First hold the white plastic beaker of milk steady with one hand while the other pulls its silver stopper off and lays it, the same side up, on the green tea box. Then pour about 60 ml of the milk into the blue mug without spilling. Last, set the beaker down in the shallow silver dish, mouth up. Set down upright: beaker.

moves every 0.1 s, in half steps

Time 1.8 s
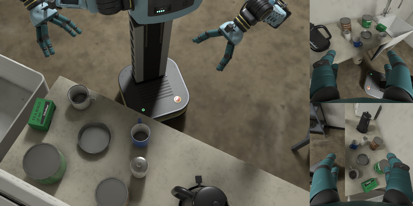C567 R433735402554562443448471420112t519434631i519566631m481566631r481434631e407765474 L559749402434560456440493580111t519566631i519434631m481434631r481566631e635769464

R502498503t500501500i500499500m500499500r500501500 L501500502
R505500497t500511500i500489500m500489500r500511500
R510504489t500508503i500487504m500487504r500513504
R523510472t500504500i500496500m500496500r500504500
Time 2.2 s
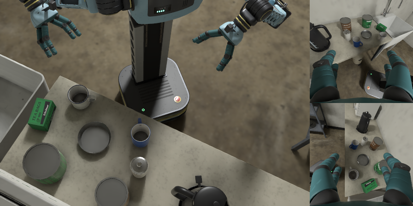C567 R433735401554562443448471420101t519442632i519558632m481558632r481442632e407765474 L559749402434561456440493580111t519566631i519434631m481434631r481566631e635769463

R537518454t500502499i500498499m500498499r500502499
R554524431t500500498i500501498m500501498r500499498
R568532413t500502499i500499499m500499499r500501499
R576540402501500497500t500504501i500495501m500495501r500505501
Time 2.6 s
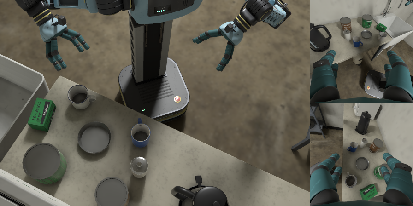C567 R442739388554562443448472419097t519443631i519557632m481557632r481443632e405762471 L559749402434561456440493580111t519566631i519434631m481434631r481566631e635769463

R579544395504498491500t500517502i500475502m500475502r500525502e480472449
R579548395505498485500t500501500i500500499m500500499r500500499e481470439
R579552395507496481500t500509500i500487500m500487500r500513500e482468433 L500498504
R575560397509496480500t500492499i500511498m500511498r500489498e486466431
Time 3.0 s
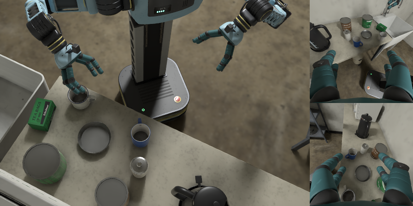C567 R456748370560560448448480417078t519452632i519546633m481546633r481454633e401757461 L559749402434561456440493580111t519566631i519434631m481434631r481566631e635769463

R573564398509496480500t500495499e490466426 L500498504
R570572400509496480500e496466420
R567578402508498479500e500470420
R562586406509498480500
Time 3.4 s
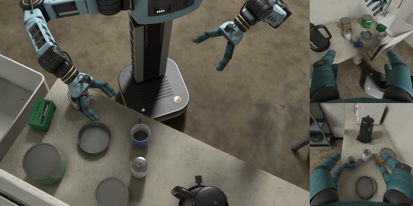C567 R468760352569556454449491414093t519445631i519554632m481554632r481446632e400751447 L559749402434561456440493580111t519566631i519434631m481434631r481566631e635769464

R559592409509498480500
R553600415507498484500
R548608421505500490500
R540614428
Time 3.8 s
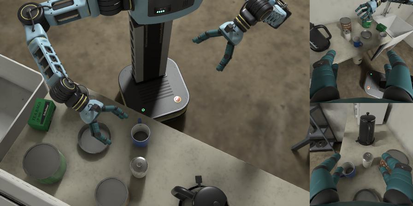C567 R477777338575552458451500413093t519445631i519554632m481554632r481446632e402745432 L559749402434561456440493580111t519566631i519434631m481434631r481566631e635769464

R533620435
R526626444
R518630453
R513620464e539532438 Le500500500
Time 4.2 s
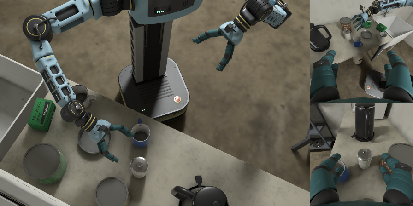C567 R481798328575551458451501413093t519445631i519554632m481554632r481445632e409742418 L559749402434561456440493580111t519566631i519434631m481434631r481566631e635769464

R509602473e532558461
R506586482e522572482
R502566487e516564492
R499546491e515552493
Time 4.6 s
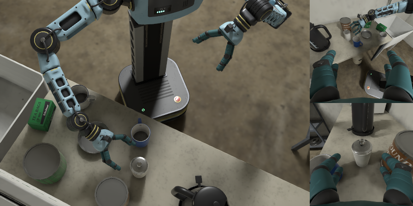C567 R482812324574552458451500413093t519445631i519554632m481554632r481445632e413751412 L559749402434561456440493580111t519566631i519434631m481434631r481566631e635769464

R500526496
R500512500
hold
hold
hold
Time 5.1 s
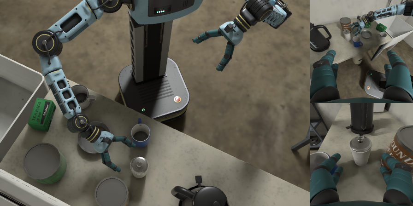C567 R482814324574552457450500413093t519445631i519554632m481554632r481445632e414755412 L559749402434561456440493580111t519566631i519434631m481434631r481566631e635769464

hold
hold
R500496504
hold
hold
R502498503
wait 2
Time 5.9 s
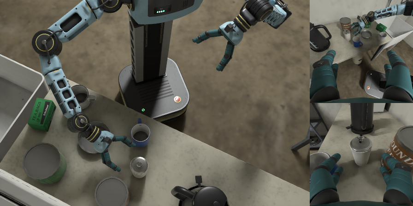C567 R482814324574552457450500413093t519445631i519554632m481554632r481445632e414755412 L559749402434561456440493580111t519566631i519434631m481434631r481566631e635769464

R506502499499500498500t500501500i500498500m500498500r500502500
R513508494t500505501i500493501m500493501r500507501
R526520489t500504500i500496500m500496500r500504500
R537530484t500504499i500497499m500497499r500503499e530536479
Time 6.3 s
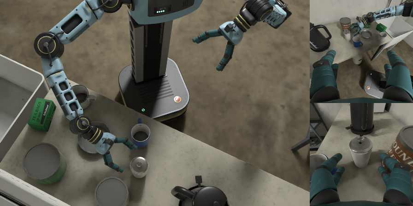C567 R485816322575551457450500413085t519449632i519550632m481550632r481450632e415756411 L558749402434561456440493580111t519566631i519434631m481434631r481566631e635769464

R551540476t500503499i500498499m500498499r500502499e543550474
R558546471t500504499i500497499m500497499r500503499e553560472
R558544471t500506500i500495500m500495500r500505500e558558471
R551538476t500506500i500495500m500495500r500505500e553550479
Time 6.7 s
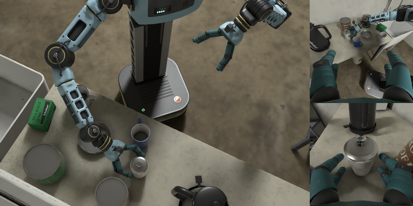C567 R494824317575551458450501413076t519454631i519547631m481547631r481453631e423765407 L559749402434561456440493580111t519566631i519434631m481434631r481566631e635769464

R539528483t500506500i500495500m500495500r500505500
R525520491t500506500i500495500m500495500r500505500
R514508496t500506500i500495500m500495500r500505500
Rt500506500i500495500m500495500r500505500
